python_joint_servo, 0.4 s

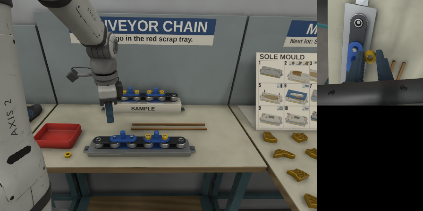R joints 5 6 123 1 51 68, 450 -34 112, 1 1 -100, 96 28 1, 18. Torso joints 422. Camera -73 -183 457, 87 -1 -50, 0 -100 2
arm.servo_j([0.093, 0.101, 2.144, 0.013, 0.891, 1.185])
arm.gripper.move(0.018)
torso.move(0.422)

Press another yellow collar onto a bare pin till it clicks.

arm.servo_j([0.272, 0.089, 2.197, -0.001, 0.857, 1.015])
arm.gripper.move(0.000)
